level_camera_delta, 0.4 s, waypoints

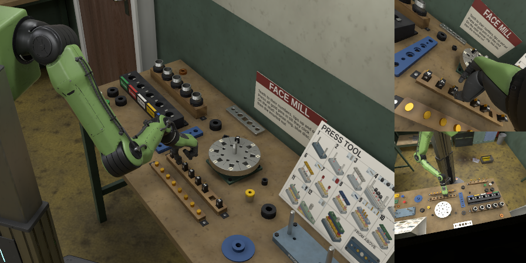R -51 1193 1348, 1 100 0, 85 -1 53, 15, tips 15 26 124, 15 68 125, 7 44 74, -10 41 66. Base. Camera 2063, 0 62 78, 100 1 0

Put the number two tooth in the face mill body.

R500523500500499501493t501503500i500495500m500500500r500500500 B500500500
